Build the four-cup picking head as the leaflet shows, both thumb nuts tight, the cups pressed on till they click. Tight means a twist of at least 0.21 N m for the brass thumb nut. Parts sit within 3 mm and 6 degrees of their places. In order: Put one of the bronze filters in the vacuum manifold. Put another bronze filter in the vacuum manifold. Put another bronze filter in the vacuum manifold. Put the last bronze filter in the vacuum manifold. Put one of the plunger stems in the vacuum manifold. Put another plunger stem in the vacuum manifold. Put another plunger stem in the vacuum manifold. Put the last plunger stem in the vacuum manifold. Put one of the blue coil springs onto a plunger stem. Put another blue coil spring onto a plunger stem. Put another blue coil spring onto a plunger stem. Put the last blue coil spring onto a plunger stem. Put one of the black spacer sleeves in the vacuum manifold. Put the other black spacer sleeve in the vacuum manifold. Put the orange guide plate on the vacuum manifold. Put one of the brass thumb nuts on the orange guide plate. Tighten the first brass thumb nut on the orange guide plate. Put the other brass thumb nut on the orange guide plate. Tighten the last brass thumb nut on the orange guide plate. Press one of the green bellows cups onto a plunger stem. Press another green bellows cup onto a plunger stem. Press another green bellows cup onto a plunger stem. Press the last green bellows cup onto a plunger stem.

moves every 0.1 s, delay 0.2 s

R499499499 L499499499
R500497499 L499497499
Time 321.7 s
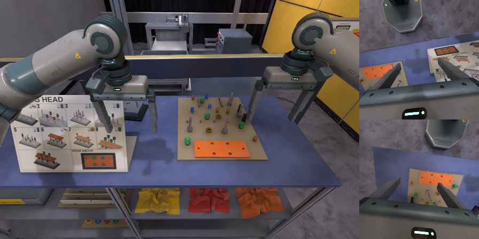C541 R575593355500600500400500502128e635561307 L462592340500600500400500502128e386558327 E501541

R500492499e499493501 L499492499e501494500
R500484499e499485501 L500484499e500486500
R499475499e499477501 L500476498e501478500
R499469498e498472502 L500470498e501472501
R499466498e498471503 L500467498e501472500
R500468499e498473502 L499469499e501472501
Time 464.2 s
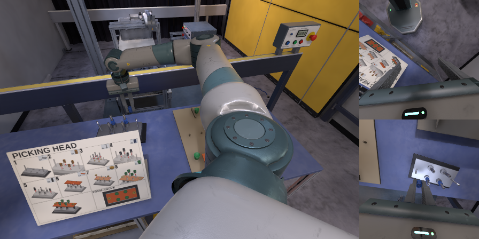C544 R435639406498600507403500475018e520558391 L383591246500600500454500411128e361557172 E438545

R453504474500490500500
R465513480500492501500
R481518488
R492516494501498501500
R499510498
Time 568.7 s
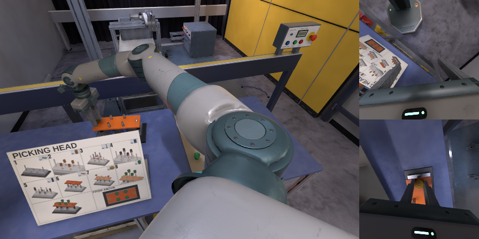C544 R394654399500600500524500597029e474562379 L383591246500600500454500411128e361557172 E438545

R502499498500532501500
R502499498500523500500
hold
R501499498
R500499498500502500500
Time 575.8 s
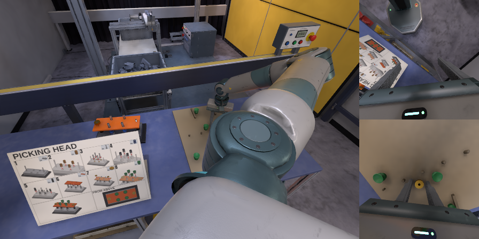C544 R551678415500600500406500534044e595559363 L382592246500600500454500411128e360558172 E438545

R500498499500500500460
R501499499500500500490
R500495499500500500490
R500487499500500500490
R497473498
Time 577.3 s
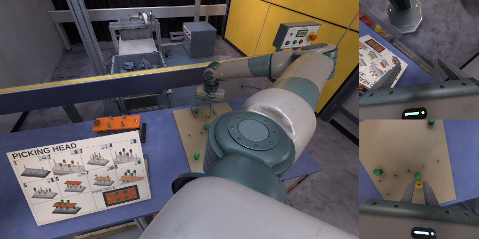C544 R535657413500600500403500523029e596556363 L382591246500600500454500411128e360558172 E438545

hold
R494497498500499500500
R486496497500497500500
R471493496500494500500
R457491494500491500500
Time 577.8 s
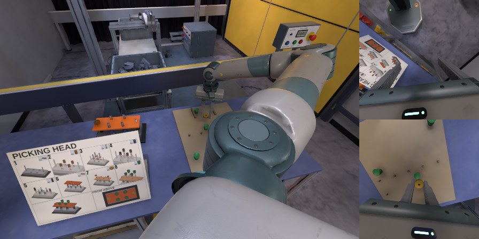C544 R535657413500600500403500523029e595556363 L382592246500600500454500411128e360558172 E438545

R445488493500489500500
R440487492500488500500
R438487492500487500500
R437487491500487500500
R437486491500487501500
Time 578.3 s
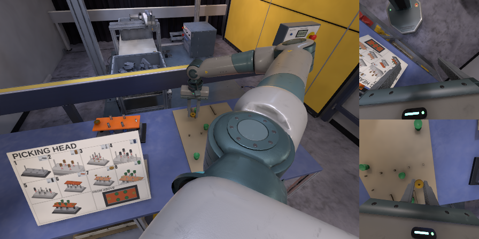C544 R514653411500600500400500509029e585555371 L382592246500600500454500411128e360558172 E438545

R437486491500487501500
R437486492500487501500
R436486492500487500500
R436486492500487500500
R437487492500487500500e443496518 Le499501501
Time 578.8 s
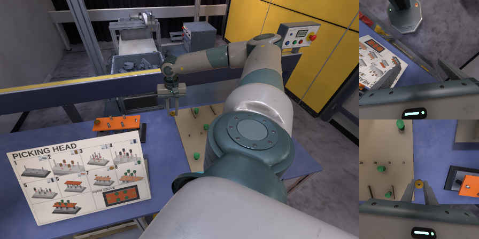C544 R487648408500600500401500489029e567555382 L382592246500600500454500411128e360558172 E438545

R437487492501487501500e441493516
R437486492501487501500e439492513
R437488492501487501500e439494511
R440494491500487500500e439497508
R450504493500489500500e446501504
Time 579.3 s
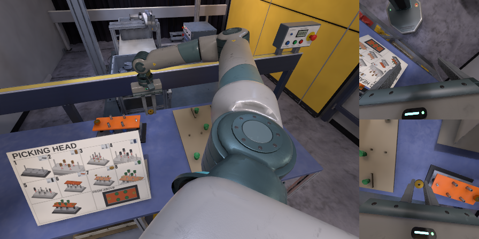C544 R460642406500600500404500470029e544553389 L383591246500600500454500411128e360557172 E438545

R464514494500492501500e459506502
R480517496
R492515498501498501500
R499509499
hold
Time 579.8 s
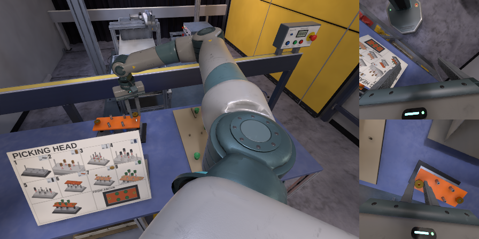C544 R443645404500600500409500459029e525554391 L383591246500600500454500411128e361557172 E438545

hold
hold
hold
hold
hold
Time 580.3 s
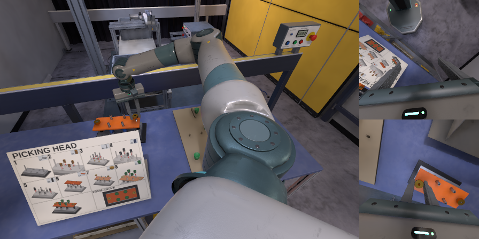C544 R443648404500600500409500458029e524555391 L383591246500600500454500411128e361557172 E438545

hold
R501498498
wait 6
R501501499
R501504499
R501506498
R500506498
R500506498
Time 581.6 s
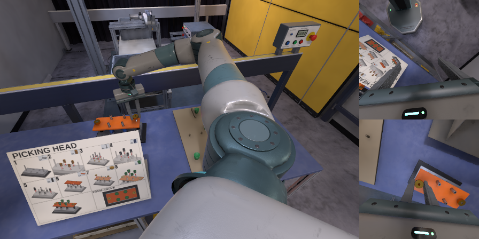C544 R443649404500600500409500458029e524555391 L383591246500600500454500411128e361557172 E438545

R500506499
R501505499
R501503499
hold
hold
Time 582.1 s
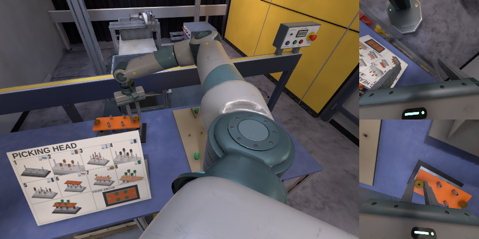C544 R443652403500600500409500458029e523556391 L383591246500600500454500411128e361557172 E438545

R501499499500523500500
R500499499500546500500
R500499499500564500500
R500499499500569500500e495500500
R500499499500570500500
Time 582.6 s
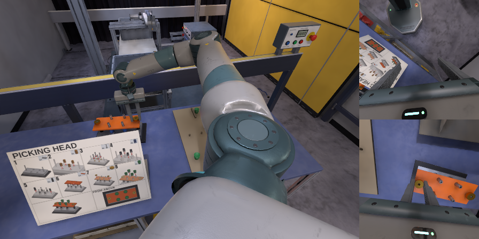C544 R443653404500600500401500488029e523557391 L383591246500600500454500411128e361557172 E438545

R500499499500570500500
R501499499500570500500
R501499499500570500500e497500500
R501499499500570500500
R501499499500570500500
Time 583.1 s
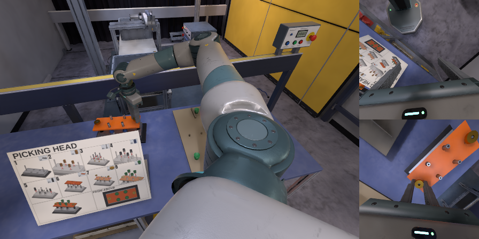C544 R443653404500600500439500579029e523557391 L383592246500600500454500411128e361557172 E438545

R501499499500570500500
R501499499500570500500e496500500
R501500499500571500500
R501500499500571500500
R501500499500570500500
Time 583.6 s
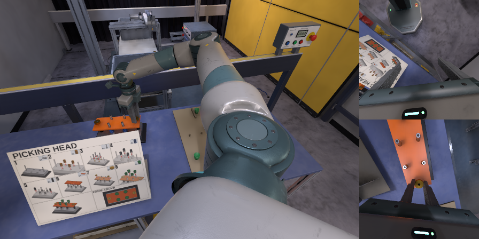C544 R443653404500600500537500593029e523557391 L383591246500600500454500411128e361557172 E438545

R501500499500570500500e497500500
R501500499500570500500
R501500499500570500500
R501500498500570500500
R501500498500570500500e497500500
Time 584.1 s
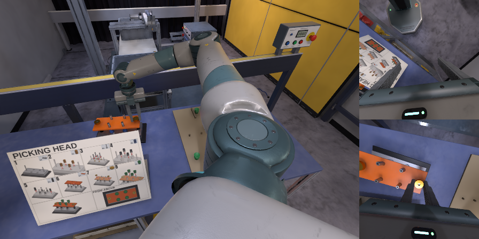C544 R443653404500600500599500516029e523557391 L383591246500600500454500411128e361557172 E438545

R501500498500570500500
R501500498500570500500
R501500498500570500500
R501500498500567500500
R501500498500548500500e496500500
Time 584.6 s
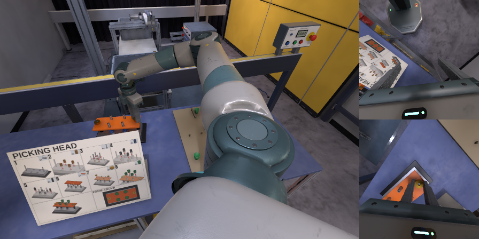C544 R443653404500600500564500423029e523557391 L383591246500600500454500411128e361557172 E438545

hold
hold
hold
hold
R501500498500500500514
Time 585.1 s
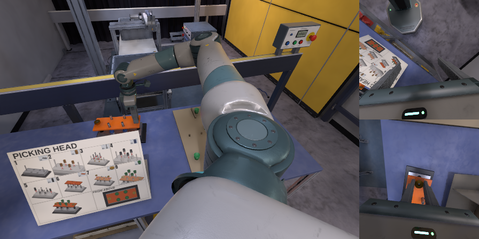C544 R443653404500600500517500401029e523557391 L383592246500600500454500411128e361557172 E438545

R501500498500500500509
hold
R500498499
R500498499500496500500
R500498499500477500500
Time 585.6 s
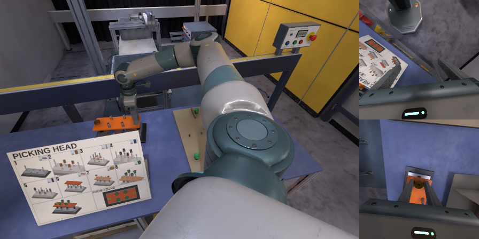C544 R443654403500600500516500401038e523557391 L383592246500600500454500411128e361557172 E438545

R500498498500455500500
R500498498500439500500
R500498499501432500500e497498500
R500499499501431500500
R500498499500430500500
